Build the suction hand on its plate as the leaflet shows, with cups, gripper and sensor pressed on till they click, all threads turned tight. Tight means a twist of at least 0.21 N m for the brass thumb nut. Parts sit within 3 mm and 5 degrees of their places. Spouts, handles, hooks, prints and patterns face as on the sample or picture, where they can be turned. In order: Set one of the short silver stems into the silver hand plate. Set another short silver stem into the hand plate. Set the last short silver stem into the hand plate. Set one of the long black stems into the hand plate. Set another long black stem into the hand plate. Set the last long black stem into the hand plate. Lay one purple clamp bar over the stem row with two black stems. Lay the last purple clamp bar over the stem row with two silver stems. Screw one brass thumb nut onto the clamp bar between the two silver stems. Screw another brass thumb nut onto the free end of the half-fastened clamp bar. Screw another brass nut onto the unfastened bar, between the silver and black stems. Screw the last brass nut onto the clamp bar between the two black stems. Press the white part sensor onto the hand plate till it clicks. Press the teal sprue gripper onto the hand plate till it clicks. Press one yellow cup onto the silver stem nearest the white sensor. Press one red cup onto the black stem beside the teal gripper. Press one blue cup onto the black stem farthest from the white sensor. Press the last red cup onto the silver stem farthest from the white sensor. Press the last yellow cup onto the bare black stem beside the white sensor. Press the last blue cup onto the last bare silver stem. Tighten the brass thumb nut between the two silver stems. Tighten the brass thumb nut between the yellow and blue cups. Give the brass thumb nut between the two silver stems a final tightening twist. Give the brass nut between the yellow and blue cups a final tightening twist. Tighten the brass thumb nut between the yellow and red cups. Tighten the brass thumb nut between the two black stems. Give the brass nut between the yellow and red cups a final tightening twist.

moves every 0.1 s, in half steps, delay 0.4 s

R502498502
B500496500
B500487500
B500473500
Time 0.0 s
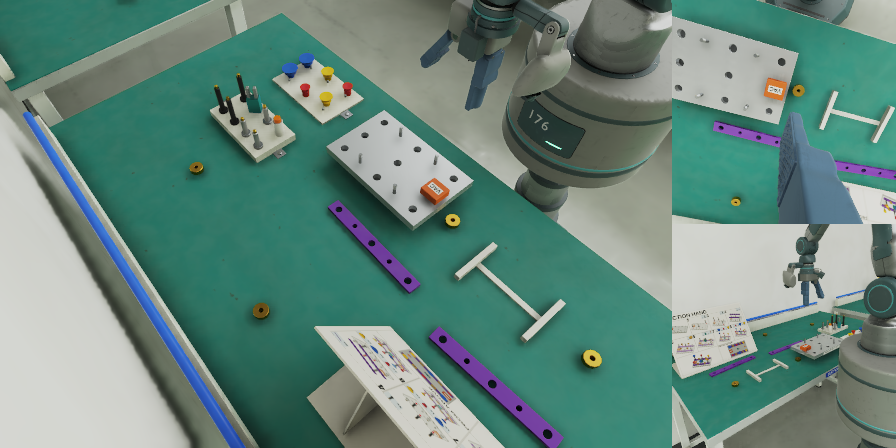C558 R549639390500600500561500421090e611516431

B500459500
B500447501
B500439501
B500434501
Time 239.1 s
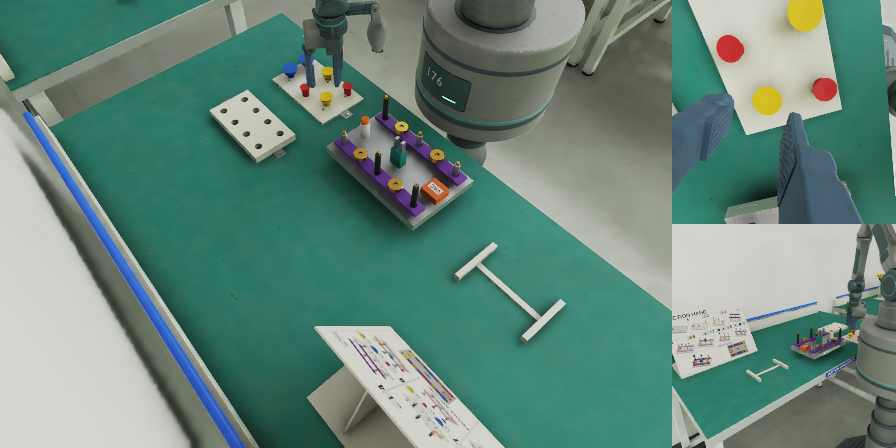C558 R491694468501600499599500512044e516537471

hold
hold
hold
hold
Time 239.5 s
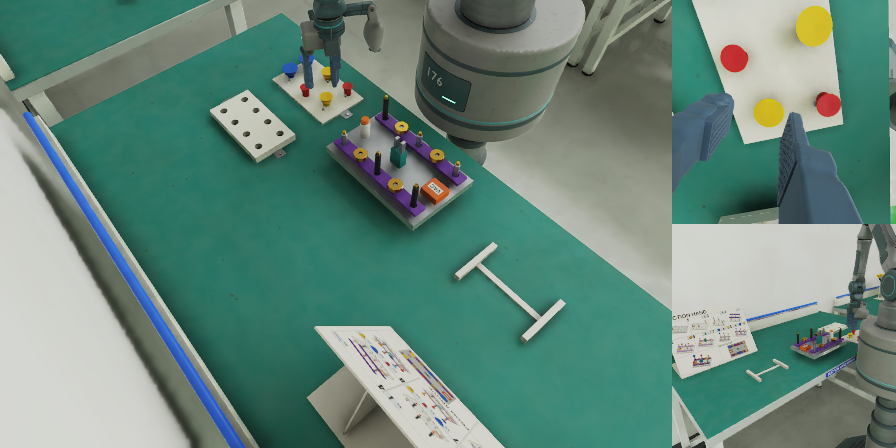C558 R490695469500600500599500516044e514538473

R504496497
hold
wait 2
R504508499
R506520497
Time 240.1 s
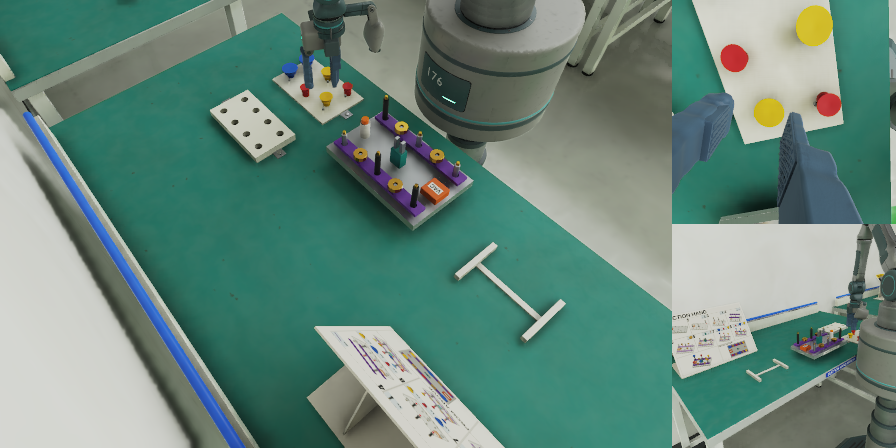C558 R490695469500600500599500516044e514538472

R506536497
R507544495
R504540497
R502528498
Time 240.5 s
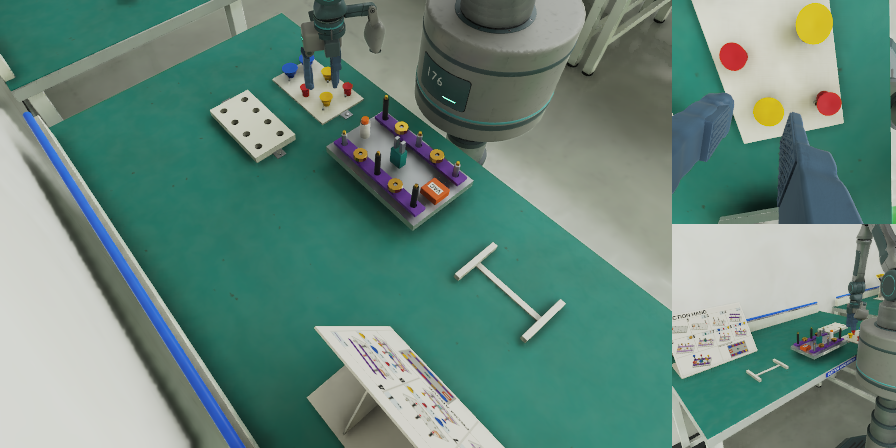C558 R490696469500600500599500516044e513539472

R500518500
R500514500
R500508500
hold
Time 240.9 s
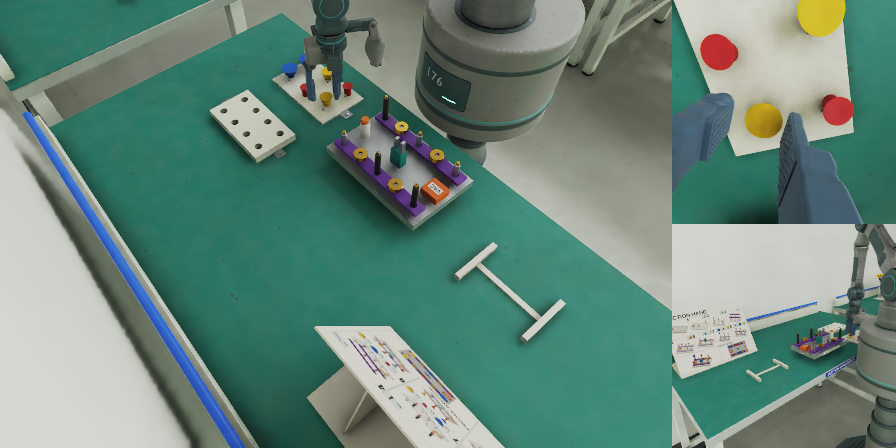C558 R490704468500600500599500516044e507545470

hold
R504498499500500500460
R502498500500500500460
R502498500500500500460
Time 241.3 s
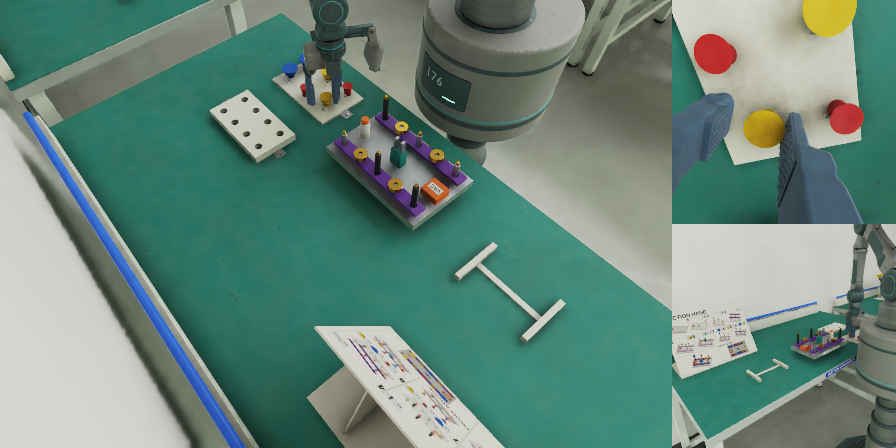C558 R490707468500600500599500516044e504548470

R502498500500500500464
hold
hold
hold
hold
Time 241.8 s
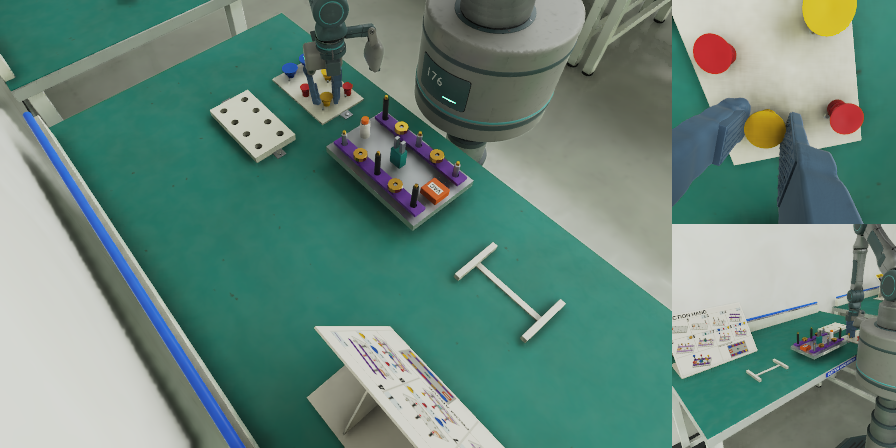C558 R490707468500600500599500516030e504549470

R502488500
R504476497
R505456493
R506442483
R511430462
R518426441
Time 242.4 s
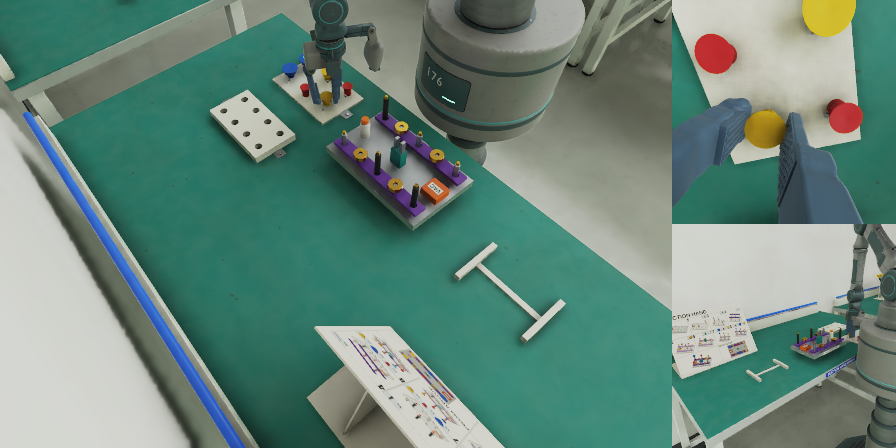C558 R490706468500600500599500516029e504548470

R521428422
R524434414498500500500
R523442410
R525446407
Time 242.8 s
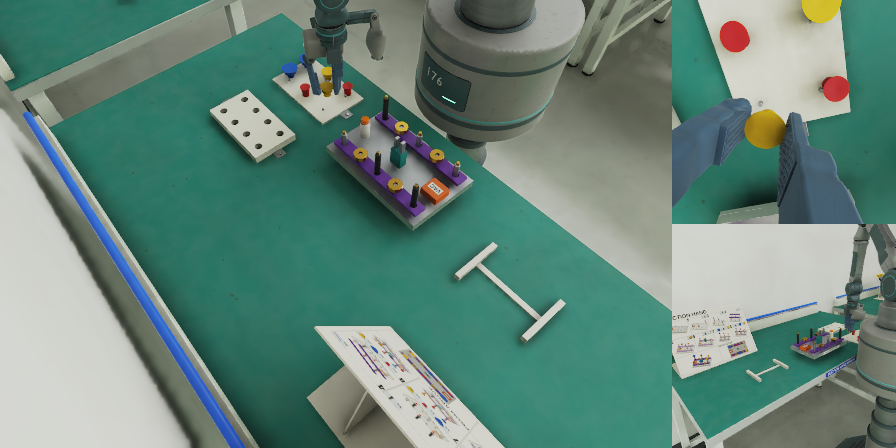C558 R491695463500600500599500516029e513539469

R524452403
R524456405
R522466416
R518474431
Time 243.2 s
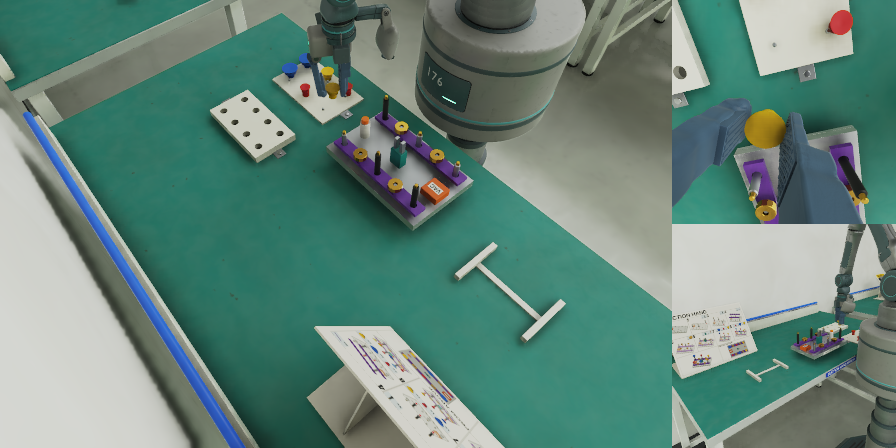C558 R495682446500600501599500516029e528530461

R513486452
R508494471
R504500487
hold
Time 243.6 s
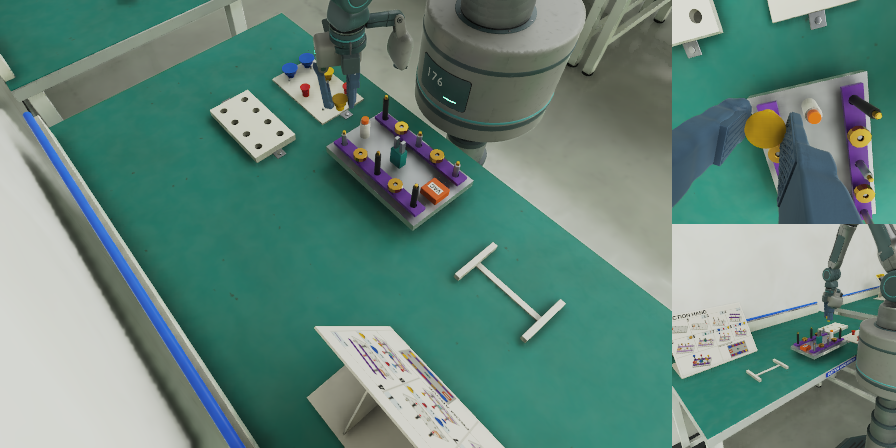C558 R499674428499600501599500516029e538526454

hold
hold
hold
hold
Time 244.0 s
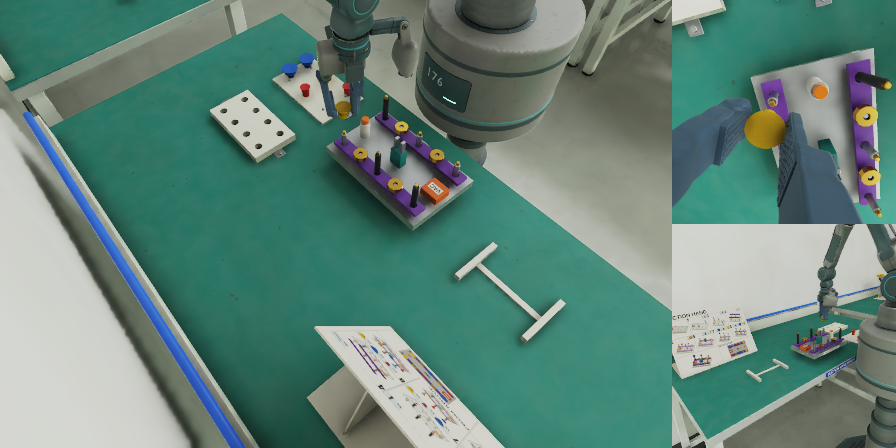C558 R501673422500600500599500516029e540527451

R500498502
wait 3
R502508502
R502518502
R502534502
R502544502
R504542501
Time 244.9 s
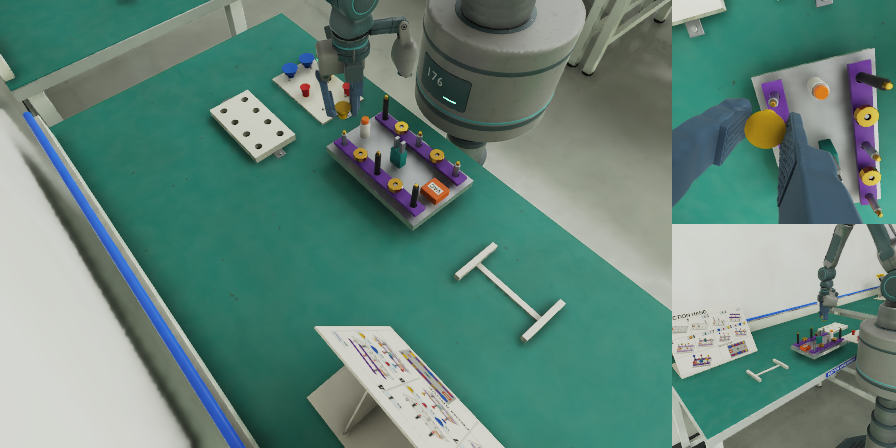C558 R500673423500600500599500516029e539527451

R504530501
R502518502
R502512502
R500506502
